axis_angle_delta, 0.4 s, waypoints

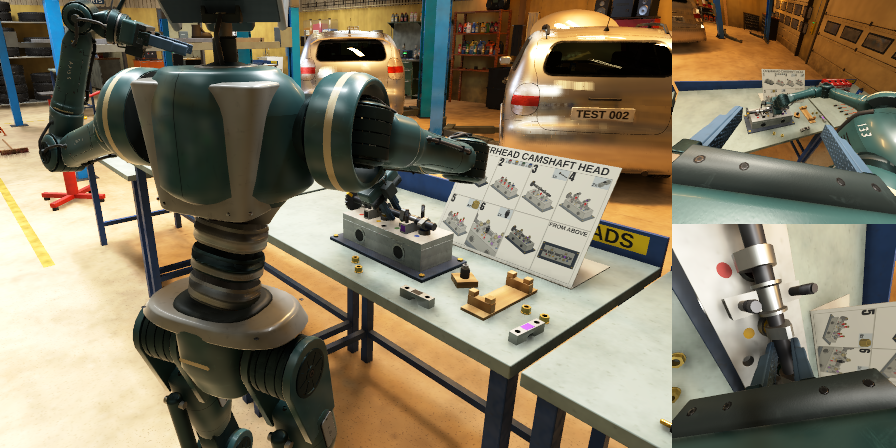R 552 -113 113, 50 -26 -83, 75 -36 56, 20. L 239 270 531, 55 -77 -31, -81 -58 0, 110. Base. Camera -661 -530 554, 84 41 -35, 43 -90 -1

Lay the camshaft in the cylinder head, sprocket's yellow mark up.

right position: 0.1 0.0 0.1; rotation: 0.45 0.89 0.00 15.1; gripper: 1.2
left position: 0.0 0.0 0.0
